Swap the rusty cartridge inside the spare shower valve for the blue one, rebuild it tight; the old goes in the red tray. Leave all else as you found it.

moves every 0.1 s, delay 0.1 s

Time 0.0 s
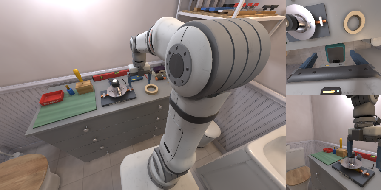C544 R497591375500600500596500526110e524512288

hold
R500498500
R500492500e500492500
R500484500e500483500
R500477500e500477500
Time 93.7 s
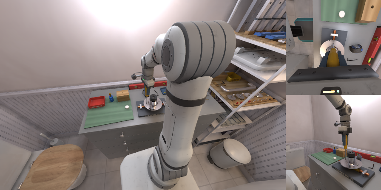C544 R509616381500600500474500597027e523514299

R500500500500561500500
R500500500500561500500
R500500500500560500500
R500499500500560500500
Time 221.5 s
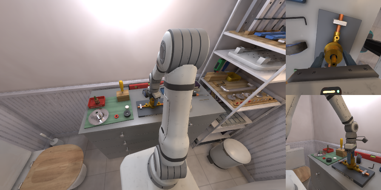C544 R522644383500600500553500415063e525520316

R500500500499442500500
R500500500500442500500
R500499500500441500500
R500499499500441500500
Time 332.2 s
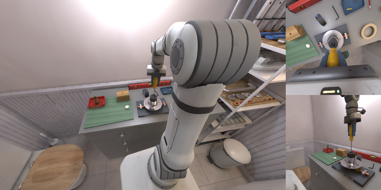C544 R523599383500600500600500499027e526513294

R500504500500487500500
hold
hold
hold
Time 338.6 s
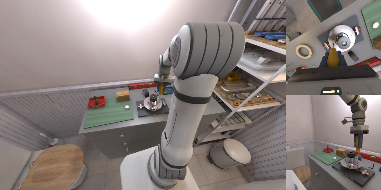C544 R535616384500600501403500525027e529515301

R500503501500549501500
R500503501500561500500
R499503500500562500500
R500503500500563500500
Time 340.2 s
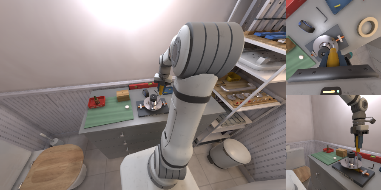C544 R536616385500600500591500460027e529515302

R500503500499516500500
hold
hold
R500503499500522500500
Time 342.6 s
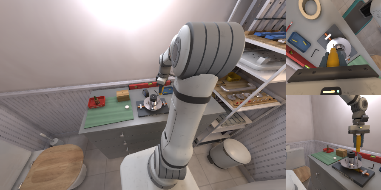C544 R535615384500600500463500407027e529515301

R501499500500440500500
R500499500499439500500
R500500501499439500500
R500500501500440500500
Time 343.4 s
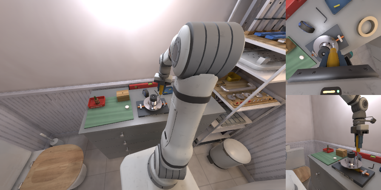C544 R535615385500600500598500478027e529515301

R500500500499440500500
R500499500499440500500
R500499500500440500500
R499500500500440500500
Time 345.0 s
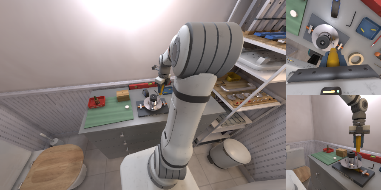C544 R535616385500600500579500562027e529515302

R500503500500562500500
R500503500500562500500
R500503500500562500500
R500503500500561500500
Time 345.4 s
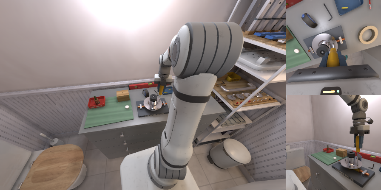C544 R535616385500600500598500479027e529515302

R500503499500561500500
R500503499500562500500
R500503499500562500500
R500503499500562500500
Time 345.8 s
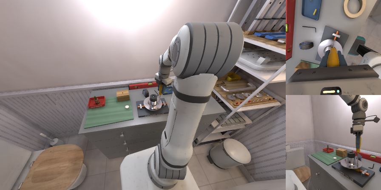C544 R535616385500600500547500412027e529515302

R500503499500562500500
R500503500500561500500
R500503500500561500500
R500503500500562500500
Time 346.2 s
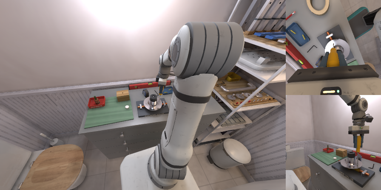C544 R535616385500600500463500407027e529515302

R500503500500562500500
R499503500500562500500
R499503500500558500500
R499503500500537500500
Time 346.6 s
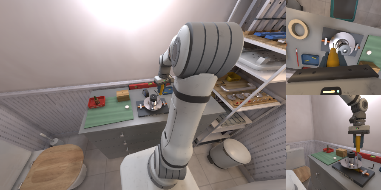C544 R535616385500600500405500468027e529515302

R500503500500515500500
hold
hold
R500500500
R500498500500497500500
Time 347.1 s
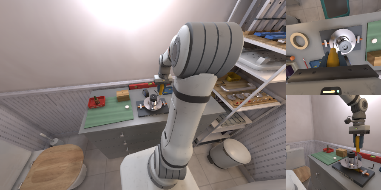C544 R535616385500600500401500489027e529515302

R500498500500477501500
R500498499500454501500
R500499500500443500500
R500500500500440500500
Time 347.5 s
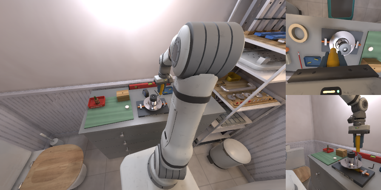C544 R535615384500600500409500458027e529515301

R500500500500440500500
R501500500500440500500
R501499500500440500500
R500499500499439500500
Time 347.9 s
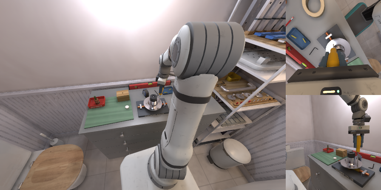C544 R535616384500600500473500404027e529515301

R500500500499439500500
R500500500500440500500
R500500500500440501500
R500499500500440500500
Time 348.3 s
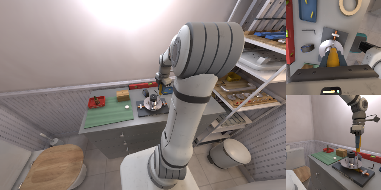C544 R535616384500600500556500417027e529515301

R500500500499439500500
R500500500499439500500
R500500500500440500500
R500500500500440500500
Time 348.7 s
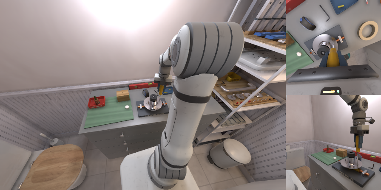C544 R535615385500600500599500490027e529515302

R500499500500439500500
R500499500500439500500
R500500500500440500500
R500500500500440500500
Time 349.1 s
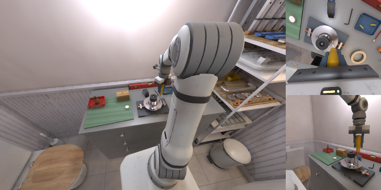C544 R535615385500600500572500569027e529515301

R500500500500440500500
R500500500500444500500
R500502499500464500500
R500504500500489500500
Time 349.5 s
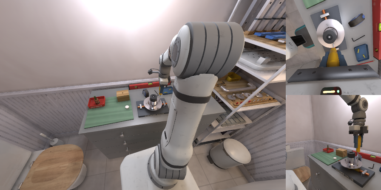C544 R535616385500600500496500600027e529515301

R500504500500521500500
R500503500500546500500
R500503500500559500500
R500503500500561500500
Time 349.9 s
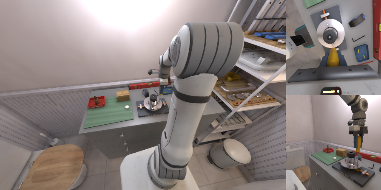C544 R535616385500600500515500599027e529515302

R500503500500562500500
R500503500500562500500
R501503500500562500500
R501503500500561500500
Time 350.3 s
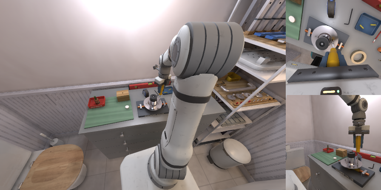C544 R535616385500600500585500552027e529515302

R501503500500561500500
R500503500500562500500
R500503500500562500500
R500503500500561500500
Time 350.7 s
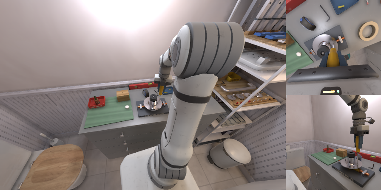C544 R535616385500600500595500469027e529515302

R500503500500561500500
R500503500500562500500
R500503500500562500500
R500503500500562500500
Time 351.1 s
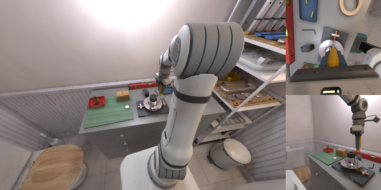C544 R535616385500600500537500407027e529515302

R500503500500562500500
R500503500500561500500
R500503500500561500500
R499503500500562500500
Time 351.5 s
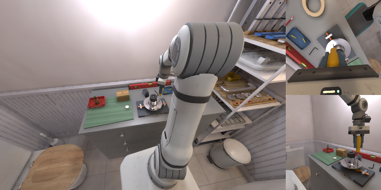C544 R535616385500600500453500412027e529515302

R499503500500562500500
R499503500500558500500
R500503500500537500500
R500503500500515500500
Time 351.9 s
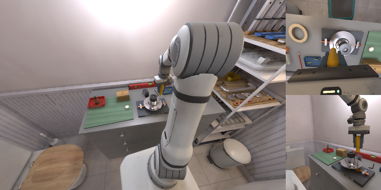C544 R535616385500600500403500477027e529515302

hold
hold
R500500500
R500498500500497500500
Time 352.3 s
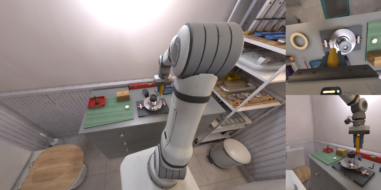C544 R535616385500600500401500489027e529515302

R500498500500477500500
R500498500500454501500
R501499500500442501500
R501500500500440500500
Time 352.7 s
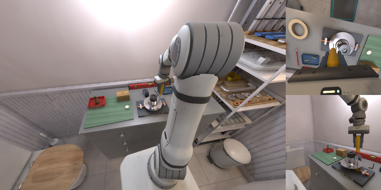C544 R535616385500600500414500449027e529515301

R500500499500440500500
R500499500499440500500
R500499500499440500500
R500500500500440500500
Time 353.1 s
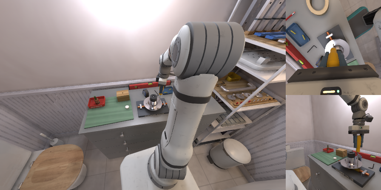C544 R535615385500600500483500401027e529515301

R500500500500440500500
R500500500500439500500
R500500500499439500500
R500500500499440500500
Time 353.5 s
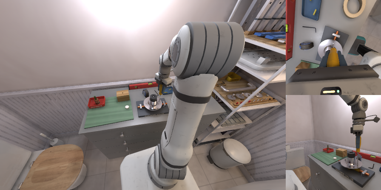C544 R535616384500600500565500424027e529515301

R500499500500440500500
R500500500500440501500
R500500500500439500500
R500500500500439500500
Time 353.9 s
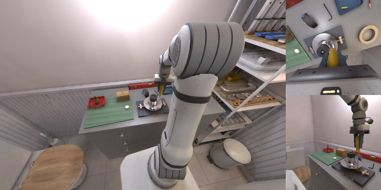C544 R535616385500600500600500500027e529515302

R500499500500440500500
R500499500499440500500
R500499500500440500500
R500500500500439500500
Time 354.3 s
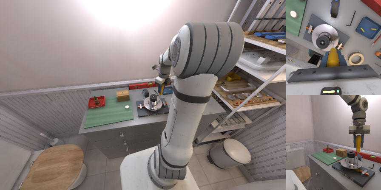C544 R535616385500600500565500576027e529515302

R500500500500439500500
R500500500500444500500
R500502500500464500500
R500504499500490500500
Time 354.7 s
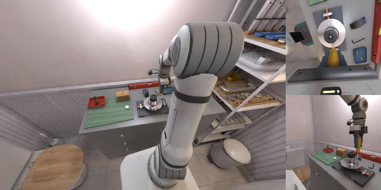C544 R535616385500600500489500599027e529515302

R500504500500522500500
R500503500500546500500
R500503500500558500500
R500503500500561500500
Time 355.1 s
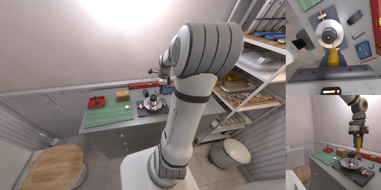C544 R535616385500600500526500597027e529515302

R500503500500562500500
R500503500500562500500
R501503500500561500500
R501503500500561500500
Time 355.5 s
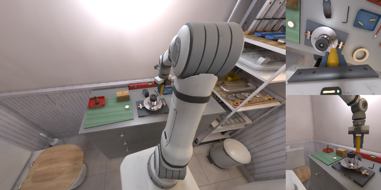C544 R535616385500600500591500543027e529515302

R501503500500562500500
R500503500500562500500
R500503500500561500500
R500503500500561500500
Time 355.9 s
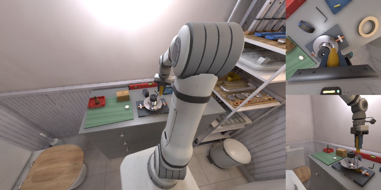C544 R535616385500600500591500458027e529515302

R500503500500562500500
R500503500500562500500
R500503500500562500500
R500503500500561500500
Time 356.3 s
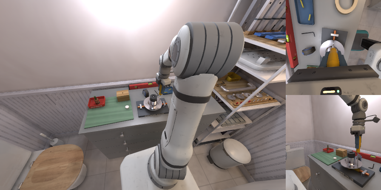C544 R535616385500600500527500404027e529515302

R500503500500561500500
R500503500500562500500
R500503500500562500500
R500503500500562500500
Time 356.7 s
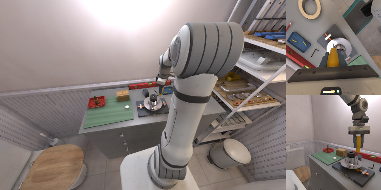C544 R535616385500600500444500417027e529515302

R499503500500561500500
R499503500500557500500
R500503500500538500500
R500503500
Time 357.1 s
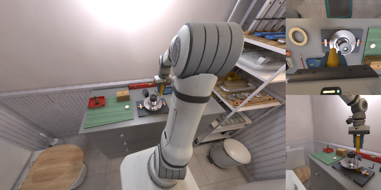C544 R535616385500600500401500484027e529515302

hold
hold
R500500500
R500498500500497500500
R500498500500477500500
